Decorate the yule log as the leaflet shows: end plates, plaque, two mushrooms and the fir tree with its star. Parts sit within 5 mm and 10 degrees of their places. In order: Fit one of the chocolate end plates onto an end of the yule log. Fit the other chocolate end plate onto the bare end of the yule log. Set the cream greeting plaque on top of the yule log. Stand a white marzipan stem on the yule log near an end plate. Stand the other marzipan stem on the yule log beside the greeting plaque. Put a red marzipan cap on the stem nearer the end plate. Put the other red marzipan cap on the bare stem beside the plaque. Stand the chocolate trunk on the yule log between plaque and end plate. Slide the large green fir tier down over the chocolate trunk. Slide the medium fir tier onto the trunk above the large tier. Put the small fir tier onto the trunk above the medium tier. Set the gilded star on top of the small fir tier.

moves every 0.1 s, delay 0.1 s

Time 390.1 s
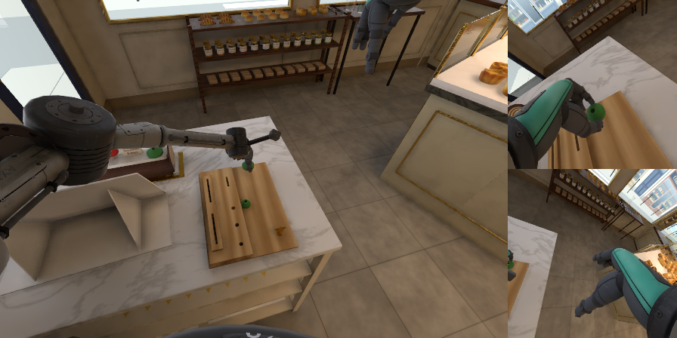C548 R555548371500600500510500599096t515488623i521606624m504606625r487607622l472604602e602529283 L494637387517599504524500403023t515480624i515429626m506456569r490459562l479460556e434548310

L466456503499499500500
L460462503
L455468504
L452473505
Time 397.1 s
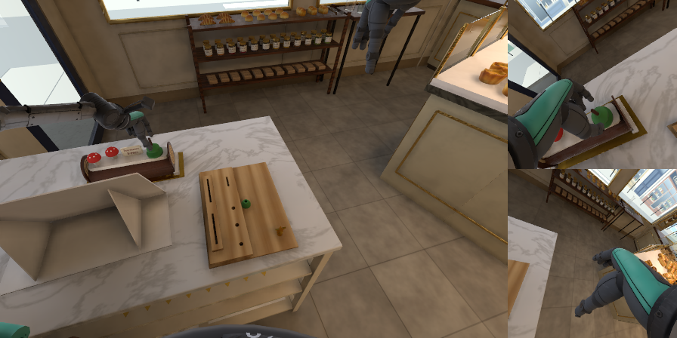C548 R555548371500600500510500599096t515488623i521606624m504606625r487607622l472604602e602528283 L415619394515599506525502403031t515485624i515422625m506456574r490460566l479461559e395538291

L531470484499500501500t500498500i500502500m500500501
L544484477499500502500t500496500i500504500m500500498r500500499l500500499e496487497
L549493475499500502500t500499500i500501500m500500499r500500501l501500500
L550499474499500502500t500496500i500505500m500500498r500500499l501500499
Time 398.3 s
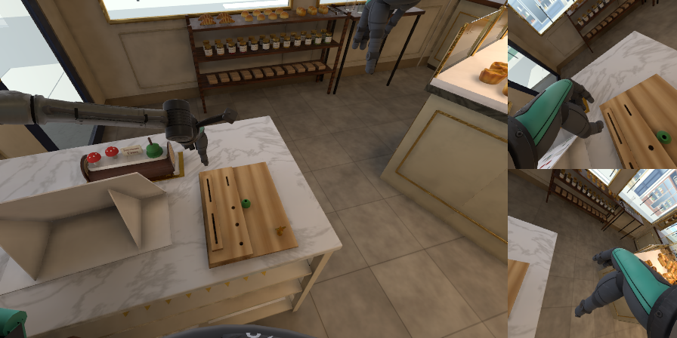C548 R555548371500600500510500599096t515488623i521606624m504606625r487607622l472604602e602528283 L470615366508600502526500403026t515482624i515425625m506457575r490460566l478461560e405534300

L545523477499500502500e534511519
L541529478499500502500e537515518
L537534481499501502500e537519515
L530542484499501502500e534525511
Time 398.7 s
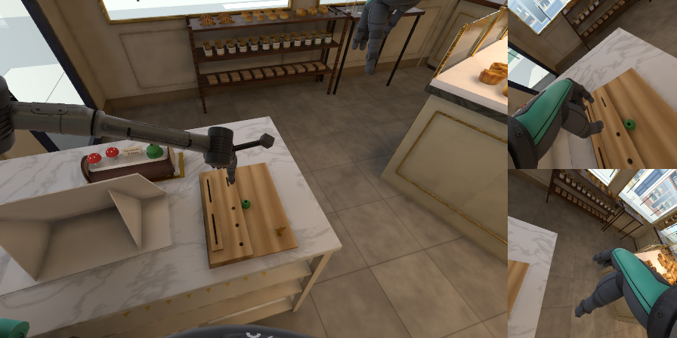C548 R554548371500600500510500599096t515488623i521606624m504606625r487607622l472604602e602529283 L487627358504600501525499403026t515482624i515425625m506457575r490460566l478461560e419540307

L523544489500500502500e531526507
L514541493500500502500e524525503
L507534496e518520501
L502522499
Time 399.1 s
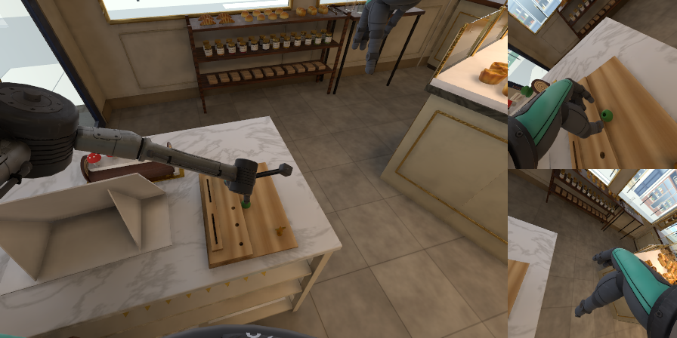C548 R555548371500600500510500599096t515488623i521606624m504606625r487607622l472604602e602528283 L494644354502600500525499403026t515482624i515425625m506457575r490460566l478461560e429549308

L500510499500500500500
hold
hold
L500499500
hold
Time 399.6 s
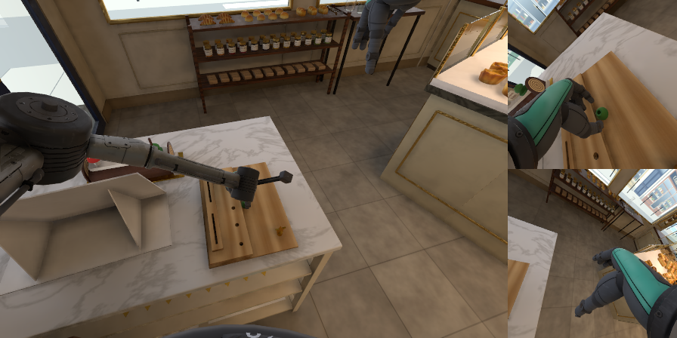C548 R555548371500600500510500599096t515488623i521606624m504606625r487607622l472604602e602528283 L494646354502600500525499403026t515482624i515425625m506457575r490460566l478461560e430551308

hold
L501506501
L502513501
L502516500
L500513500
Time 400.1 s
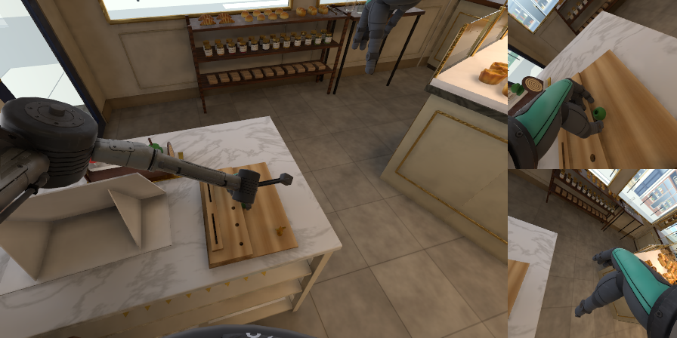C548 R555548371500600500510500599096t515488623i521606624m504606625r487607622l472604602e602528283 L494650355502600500525499403026t515482624i515425625m506457575r490460566l478461560e432554308

L499508500
hold
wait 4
Lt500497500i500502500
Lt500495500i500505500
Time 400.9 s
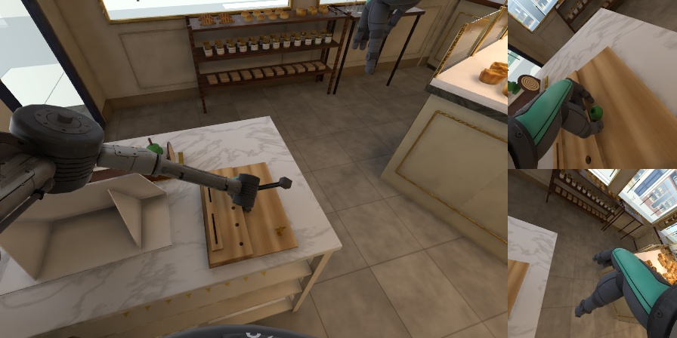C548 R555548371500600500510500599096t515488623i521606624m504606625r487607622l472604602e602528283 L494652355502600500525499403026t515481624i515425625m506457575r490460566l478461560e433555308

Lt500495500
Lt500495500i500505500
Lt500496500i500505500
Lt500496500i500505500
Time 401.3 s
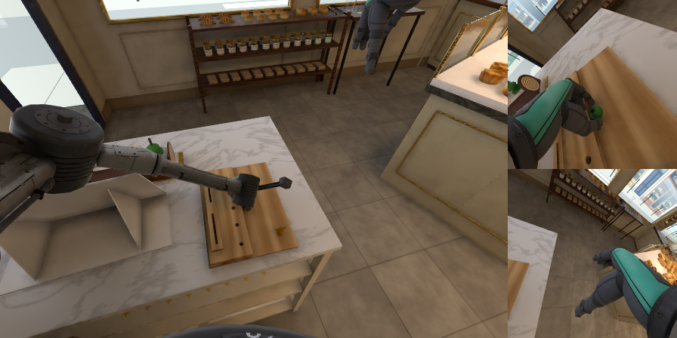C548 R555548371500600500510500599096t515488623i521606624m504606625r487607622l472604602e602528283 L494652355502600500525499403017t515475624i515430625m506457575r490460566l478461560e433555308

Lt500496500i500505500
Lt500496500i500505500
Lt500498499i500503499m500500499
Lt500497499i501505499m500500497r500499498l501500498
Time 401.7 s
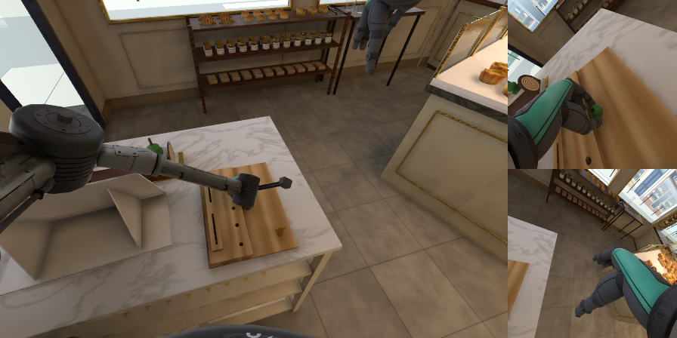C548 R555548371500600500510500599096t515488623i521606624m504606625r487607622l472604602e602529283 L494652355502600500525499403014t515474625i515433626m506457574r490460566l478461560e433555308

L500499499500500501500t500494499i501507499r500500497
L500489500i500506499m500500497l501500497
L499477500i500505499m500500497r500500497e494484503
L495461503e486475503
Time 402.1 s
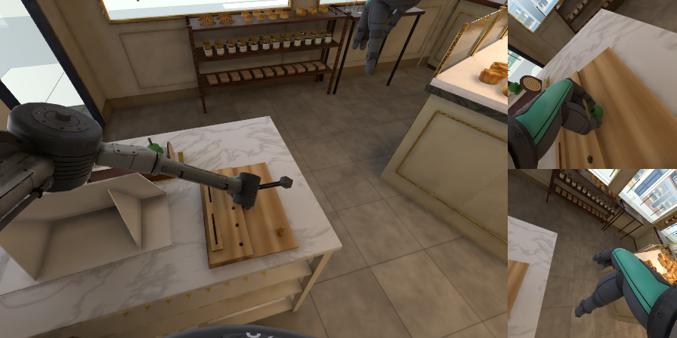C548 R555548371500600500510500599096t515488623i521606624m504606625r487607622l472604602e602528283 L494648355501600500525500403014t515474625i515434626m506456571r490460563l479461557e432552308

L490452505m500500498r500499498l500499498e479470501
L481449510e472471497
L474451513e470471494
L466457517e467474490
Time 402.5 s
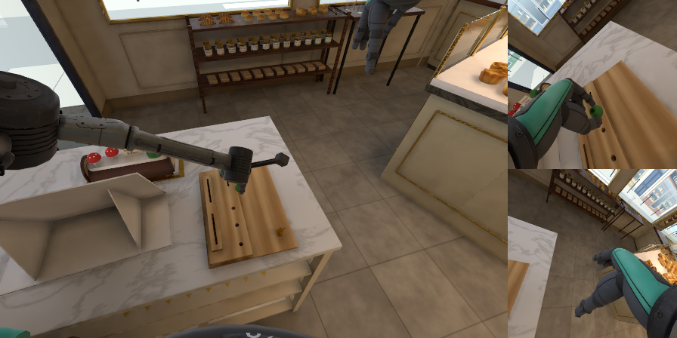C548 R555548371500600500510500599096t515488623i521606624m504606625r487607622l472604602e602528283 L487629358501600500525500403014t515473625i515434626m507456569r490459561l479460555e421541307

L461463520e467479487
L456470522e466483484
L454475524e470485484
L451482524e473491484
